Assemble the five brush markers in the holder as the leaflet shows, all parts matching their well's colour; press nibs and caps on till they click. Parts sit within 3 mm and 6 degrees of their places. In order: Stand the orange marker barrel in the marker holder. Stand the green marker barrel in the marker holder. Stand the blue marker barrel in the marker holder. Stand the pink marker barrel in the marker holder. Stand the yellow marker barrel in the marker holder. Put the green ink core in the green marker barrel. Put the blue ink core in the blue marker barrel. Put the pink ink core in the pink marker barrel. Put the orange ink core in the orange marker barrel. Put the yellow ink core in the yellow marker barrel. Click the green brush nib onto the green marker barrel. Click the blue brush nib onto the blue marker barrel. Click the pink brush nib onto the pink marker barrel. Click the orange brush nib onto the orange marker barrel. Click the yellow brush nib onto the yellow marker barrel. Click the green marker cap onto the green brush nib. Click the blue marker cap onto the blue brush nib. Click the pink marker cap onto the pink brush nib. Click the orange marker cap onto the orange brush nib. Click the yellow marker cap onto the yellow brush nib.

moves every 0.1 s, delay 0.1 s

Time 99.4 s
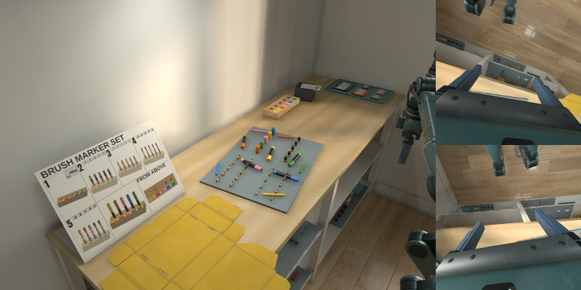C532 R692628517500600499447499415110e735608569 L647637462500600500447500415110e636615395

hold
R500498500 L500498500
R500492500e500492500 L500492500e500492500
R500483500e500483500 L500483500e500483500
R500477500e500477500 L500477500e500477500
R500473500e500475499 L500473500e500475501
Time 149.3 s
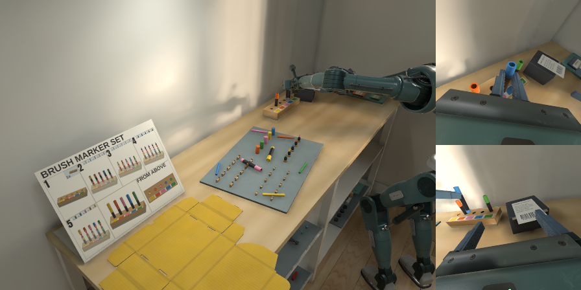C532 R650667683412518545546500589110e762630630 L597660665491543590599499511016e613605548

L497503517504493501500e508493526
L499509521506491502500e509502529
L501513517505492501500e507508524
L501511510502495501500e504508514
L500506504501498500500
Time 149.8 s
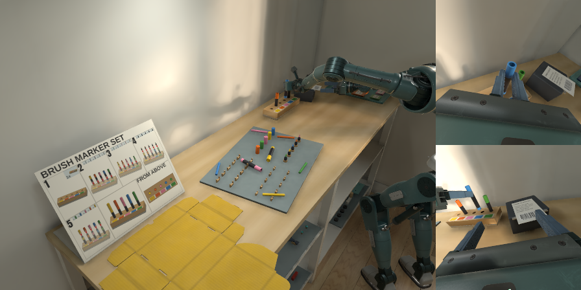C532 R650667684412518545546501589110e762630630 L596662674478535591597499524016e618602562

hold
hold
hold
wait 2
L500503499
L499505498
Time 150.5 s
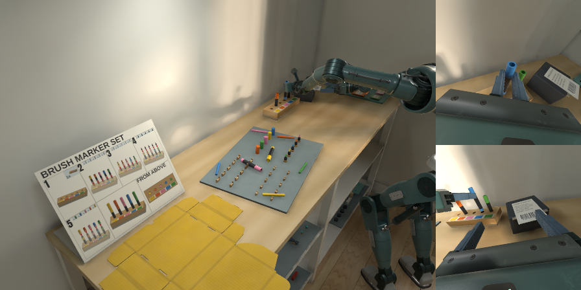C532 R650667683412518545546500589110e762630630 L596664675476534591597499525016e618603563

L499506498e498507497
L500505499e498507496
L500506500e499507499
L500505500e499506498
L500505500e499506498
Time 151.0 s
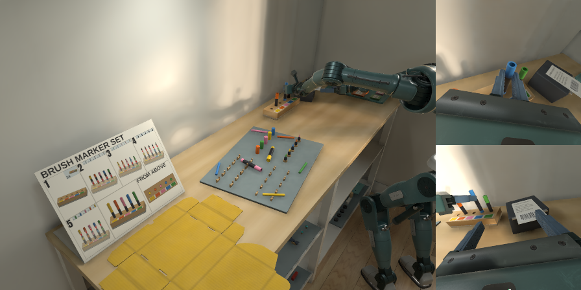C532 R650667683412517545546500589110e762630630 L596666675476534591597499525016e617606562

hold
hold
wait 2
L501500500
L502499500
hold
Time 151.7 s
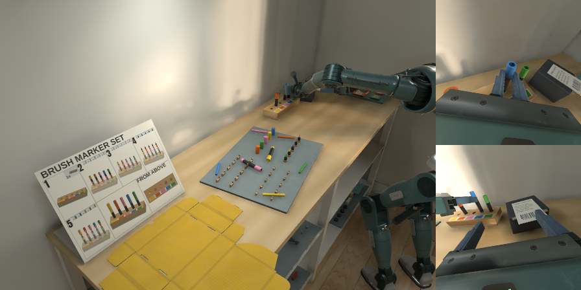C532 R650667683412518545546500589110e762630630 L596668675476534591597499526016e617608562

hold
hold
L501511500499500499500
L501520500e499518502
L501519500e499518500
L501509499499500499514e500511497
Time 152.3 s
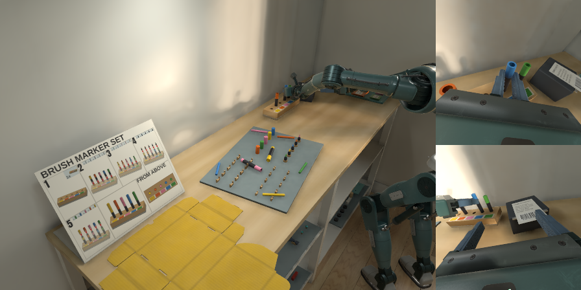C532 R650667683412517545546500589110e762630630 L596671675476535591597499526016e617611562

L501502500500500500513e500503498
Le500501499
hold
hold
hold
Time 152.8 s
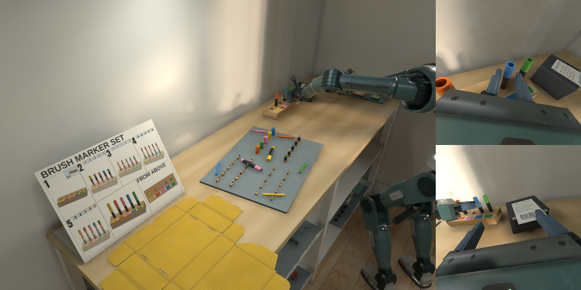C532 R650667683412518545546500589110e762630630 L596674675476535591597499526029e617614562

hold
hold
hold
L499501499
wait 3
L501498496
L503495489499501499500
